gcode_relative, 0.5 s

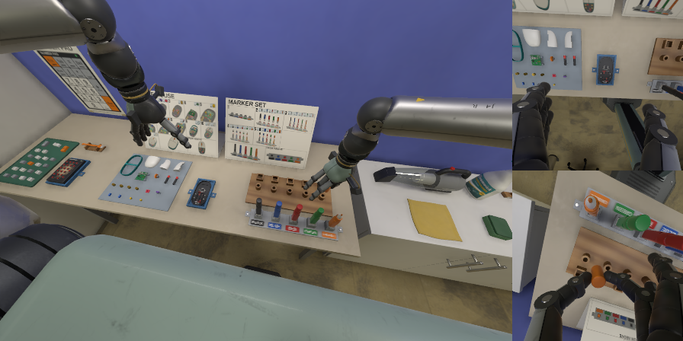R 490 -176 169, 0 0 -100, -48 88 0, 14, tips 0 -16 144, 23 77 145, 0 16 146, -23 77 145. L 447 377 329, 0 0 -100, 0 -100 0, 126, tips 0 76 145, 23 -74 147, 0 -74 147, -23 -74 147. Base. Camera 127 16 708, 57 12 -81, 21 -98 0

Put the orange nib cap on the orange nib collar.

T1 G91 G1 X-76.5 Y-42.0 Z21.7 A0.4 B-0.5 C-22.5 S0.0
T2 G91 G1 X-0.3 Y-0.2 Z0.2
